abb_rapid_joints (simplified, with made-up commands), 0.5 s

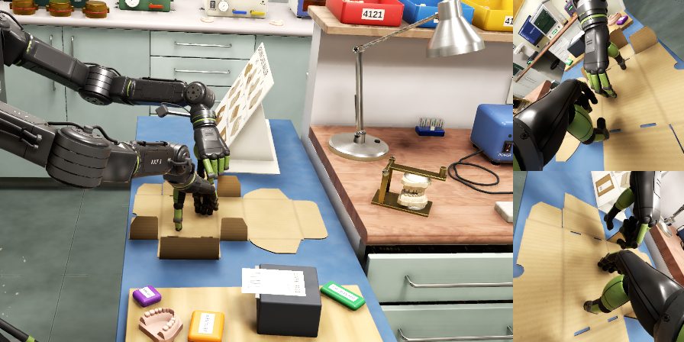R joints 78 29 -104 85 77 -33 6, 523 -32 17, 0 0 -100, 55 83 0, 78, tips 15 3 125, 21 97 125, 4 95 124, -13 98 122, -28 98 105. L joints 54 23 -49 67 83 -67 -52, 566 68 55, 3 -12 -99, -23 97 -12, 18, tips 17 -24 107, 17 -70 108, 6 -43 74, -10 -40 66, -22 -39 60. Torso joints 440. Base. Camera 457 -1359 778, 15 89 -43, 99 -13 8
T_ROB_R: MoveAbsJ [78.2,28.7,-103.6,85.3,77.0,-33.4,5.5], v10, fine, tool0;
T_ROB_R: g_MoveTo 77.9;
T_ROB_R: Set_thumb [14.7,3.3,124.8];
T_ROB_R: Set_index [20.7,97.1,125.2];
T_ROB_R: Set_middle [4.0,95.2,124.4];
T_ROB_R: Set_ring [-12.8,98.0,121.8];
T_ROB_R: Set_little [-28.1,98.4,105.5];
T_ROB_L: MoveAbsJ [53.9,22.6,-48.9,67.5,82.9,-67.2,-51.5], v10, fine, tool0;
T_ROB_L: g_MoveTo 18.0;
T_ROB_L: Set_thumb [17.1,-23.6,106.9];
T_ROB_L: Set_index [16.9,-69.7,107.8];
T_ROB_L: Set_middle [6.2,-43.4,74.2];
T_ROB_L: Set_ring [-9.9,-40.3,66.1];
T_ROB_L: Set_little [-21.6,-39.5,59.6];
Set_torso [439.6];
Set_base [0.0,0.0,0.0];

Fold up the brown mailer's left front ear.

T_ROB_R: MoveAbsJ [76.1,29.0,-104.3,84.4,76.5,-31.5,4.5], v30, fine, tool0;
T_ROB_R: g_MoveTo 84.3;
T_ROB_R: Set_thumb [15.2,-2.2,124.5];
T_ROB_R: Set_middle [3.8,97.2,125.0];
T_ROB_R: Set_ring [-12.8,97.8,121.8];
T_ROB_R: Set_little [-28.1,98.2,105.5];
T_ROB_L: MoveAbsJ [41.4,37.2,-45.6,86.1,88.7,-69.6,-57.2], v300, fine, tool0;
T_ROB_L: g_MoveTo 17.5;
T_ROB_L: Set_thumb [17.3,-23.6,106.9];
T_ROB_L: Set_index [16.3,-70.0,107.9];
T_ROB_L: Set_middle [6.2,-43.5,74.0];
T_ROB_L: Set_ring [-10.7,-40.3,66.2];
T_ROB_L: Set_little [-21.4,-39.5,59.7];
Set_base [0.0,0.1,0.0];
